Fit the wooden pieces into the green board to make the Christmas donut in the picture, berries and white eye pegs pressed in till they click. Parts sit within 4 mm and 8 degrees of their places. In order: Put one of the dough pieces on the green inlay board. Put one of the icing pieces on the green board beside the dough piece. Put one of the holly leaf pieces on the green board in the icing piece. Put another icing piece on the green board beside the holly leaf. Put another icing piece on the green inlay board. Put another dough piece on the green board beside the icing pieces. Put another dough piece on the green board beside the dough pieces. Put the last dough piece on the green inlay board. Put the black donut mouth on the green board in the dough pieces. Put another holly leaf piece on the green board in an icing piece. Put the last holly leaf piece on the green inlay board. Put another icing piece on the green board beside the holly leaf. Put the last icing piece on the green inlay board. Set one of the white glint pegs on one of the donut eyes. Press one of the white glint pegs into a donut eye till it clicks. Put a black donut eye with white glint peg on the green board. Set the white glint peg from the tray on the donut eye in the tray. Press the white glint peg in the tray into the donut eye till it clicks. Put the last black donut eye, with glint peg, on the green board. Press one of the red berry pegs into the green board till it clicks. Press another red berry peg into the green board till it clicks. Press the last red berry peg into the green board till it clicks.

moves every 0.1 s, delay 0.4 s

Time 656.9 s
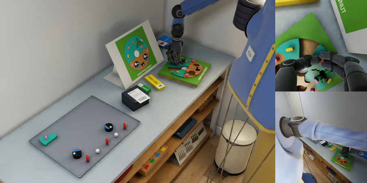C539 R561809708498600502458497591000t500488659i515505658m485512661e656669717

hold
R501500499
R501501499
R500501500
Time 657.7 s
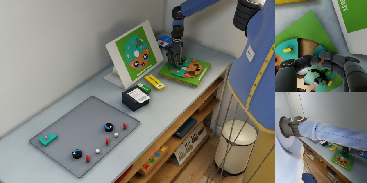C539 R561811708498600502459497591000t500488659i515505658m485512661e656669717

R500499499
Rt500504498m500492496
Rt500501499m500497499
Rt500499500i500501500m500501500
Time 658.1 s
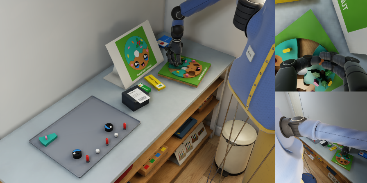C539 R561811709499600502459497591000t500488659i515505658m485512661e655669717

Rt500498500i500502500m500502500
Rt500496500i500504500m500504500
Rt500495500i500505500m500505500
Ri500509501m500504499
Ri500508502m500502499
Ri500506502
hold
R500498499i500502501
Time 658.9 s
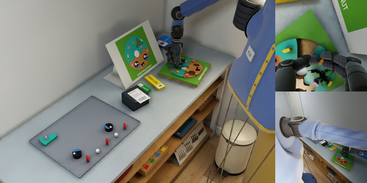C539 R561811709499600502459497591008t500483659i515510658m485517661e655669717

R500493499e502502500
R500487498e505502499
R498480497
R495474494
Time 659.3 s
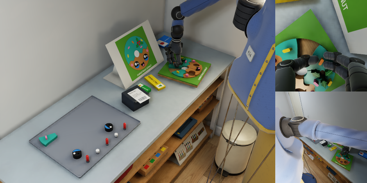C539 R561811709499600502459497591012t500482659i515516660m485517660e655669717

R486472485500499500500
R475471475500498500500t500499499e480498505
R463476466500493500500e462501507
R456481459500488499500e449500509
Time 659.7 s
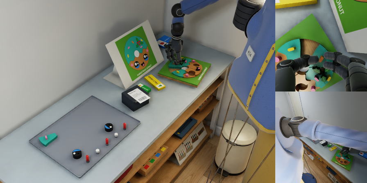C539 R560804708499600502459497591012t500482659i515517660m485517660e657668717

R450487453500485499500e435500508
R451494452500485499500e433500506
R450496452500484500500e429497502
R452498452500484500500e429495499
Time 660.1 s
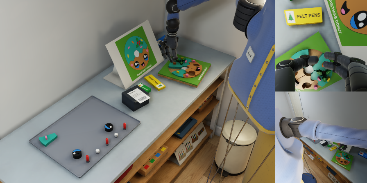C539 R546793695498600502451497587013t500481658i515517660m485517660e644667719

R451498452500484500500e427494495
R452498452500484500500e428496490
R452498452499484500500
R451498452499484501500
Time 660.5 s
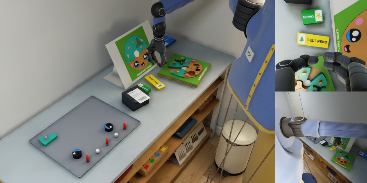C539 R526792675498600502432497573013t500481658i515517660m485517660e615666721

R453499453500485501500
R452498452500485501500
R452497453499487500500
R452498452499488500500e437495469
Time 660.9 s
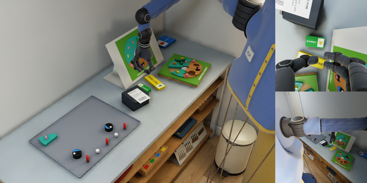C539 R504792656498600502417498556013t500481658i515517660m485517660e584664715

R452498453500489501500e440496465
R451497452500490501500e441497462
R453498453500492501500e446498461
R452498452500493501500e448500457
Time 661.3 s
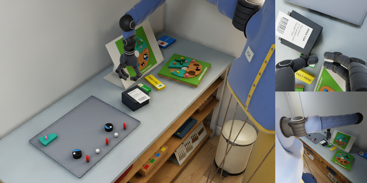C539 R484792636498600501408498538013t500481658i515517660m485517660e555662703

R452499453500494501500e450499456
R452498452500495501500
R451497452500497501500
R452498453500498501500e458505450
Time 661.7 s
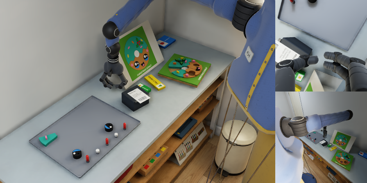C539 R462792617498600501404498526013t500481658i515517660m485517660e531660686

R453498453500498501500e460503447
R452498452e463505444
R453498453500499501500e465506442
R453498453500499501500e469508440
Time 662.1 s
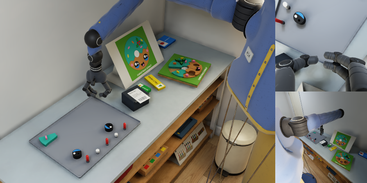C539 R441792597498600501402498521013t500481658i515517660m485517660e512660666

R452498453500498501500e470508435
R452499453500497501500e473510431
R452501454500496502500e477512429
R454505455500494502500e481521426
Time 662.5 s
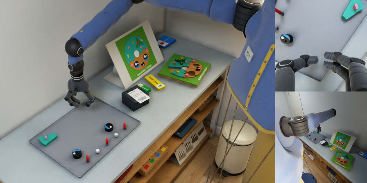C539 R420792577499600500402499519013t500481658i515517660m485517660e497662641

R460510460500494502500
R465514465500495502500
R473518474501497502500
R480522480
